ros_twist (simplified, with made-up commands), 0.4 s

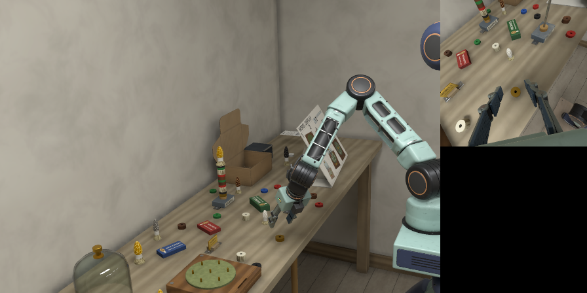R 502 27 81, 45 -37 -81, -63 -77 0, 59. Base. Camera -139 1496 891, 48 -82 -31, -87 -49 -7

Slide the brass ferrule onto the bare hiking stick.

twist: {linear: {x: 0.002, y: -0.002, z: -0.020}, angular: {x: 0.00, y: 0.00, z: 0.00}}
gripper: {position: 0.059}
cmd_vel: {linear: {x: 0.000, y: 0.000}, angular: {z: 0.000}}
